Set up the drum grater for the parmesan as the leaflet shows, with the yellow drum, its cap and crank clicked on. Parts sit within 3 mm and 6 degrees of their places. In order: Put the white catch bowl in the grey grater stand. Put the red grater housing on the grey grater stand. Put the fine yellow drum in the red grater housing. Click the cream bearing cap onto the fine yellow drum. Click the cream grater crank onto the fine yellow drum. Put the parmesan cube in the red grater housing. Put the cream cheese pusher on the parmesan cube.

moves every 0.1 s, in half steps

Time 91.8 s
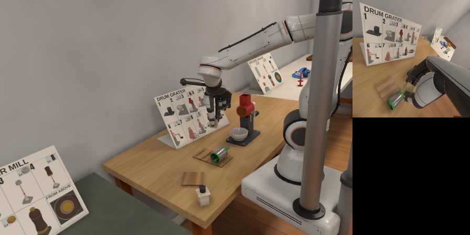C522 R531611512499600497531503595026t521539676i534587678m509587678r486560580l469559573e616516441

R566454576504514497500
R567456579503514499500
R568458577504514497500
R569458578504514497500
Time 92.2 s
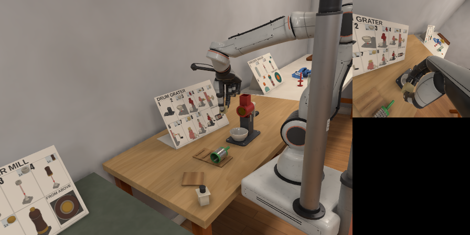C522 R545602528498600497541504591026t521539676i534587678m509587678r486560580l469559573e617517434

R569458578504514497500
R568462577504516497500
R571462579504516497500
R571466579504516497500
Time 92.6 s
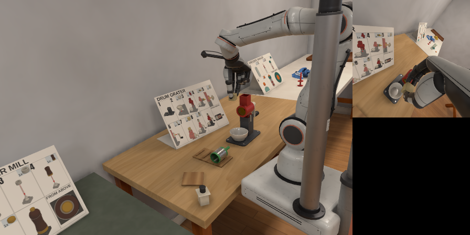C522 R558595542498600497549504587026t521539676i534587678m509587678r486560580l469559573e611517432

R572468577504516497500
R572472577504516497500
R569486571504520497500
R564502566505524496500
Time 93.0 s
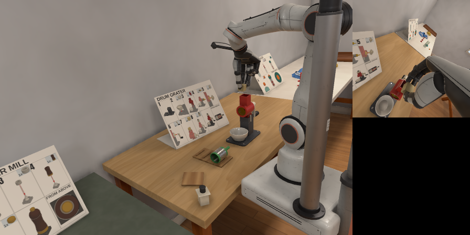C522 R575590560497600498561503579026t521539676i534587678m509587678r486560580l469559573e603515437

R543522543505518496500
R519538519
R505530503
R501512498
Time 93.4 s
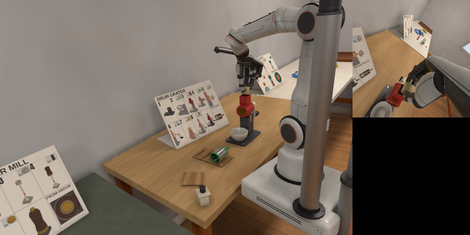C522 R579595564499600499566501575026t521539676i534587678m509587678r486560580l469559573e600514442

R500500500
hold
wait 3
R501500498
hold
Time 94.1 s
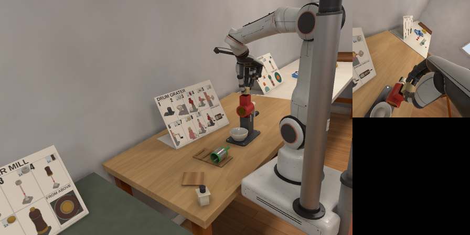C522 R579595564499600500566501575026t521539676i534587678m509587678r486560580l469559573e600514442

hold
R498502499499502497500
R496506498
R496508498499502497500
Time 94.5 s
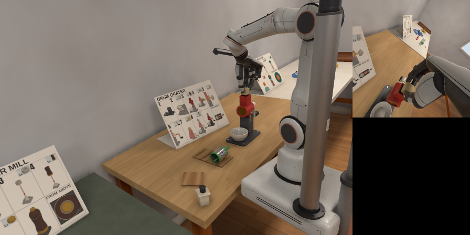C522 R578596564501600499567500575026t521539676i534587678m509587678r486560580l469559573e600514443

R498510499499500497500
R500512500499500497500
R500514500
R500514500
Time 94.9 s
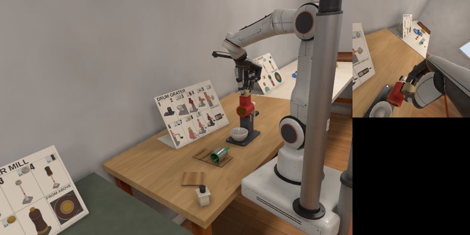C522 R578599564502600499567499574026t521539676i534587678m509587678r486560580l469559573e600514444

R500512500
hold
R501502498
hold
hold
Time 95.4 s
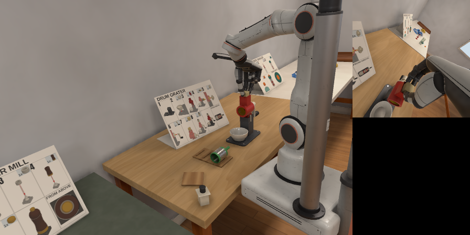C522 R578601564502600499567499574026t521539676i534587678m509587678r486560580l469559573e599514444

Rt502515497i498493498m500492497r500501499
Rt501505499i499498499m500497499
Rt500499500i500501500m500501500r500499500
Ri501501500m500502500r500499500
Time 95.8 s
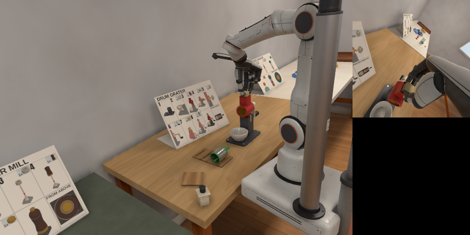C522 R578601564502600499567499574029t522537677i534589678m509588678r486560580l469559573e599514444

Rt500499500i501502500m500502500
Rt500498500i500502500m500502500
Rt500495500i500507500m500507500r500500502l500499502
Rm500508500r500499502
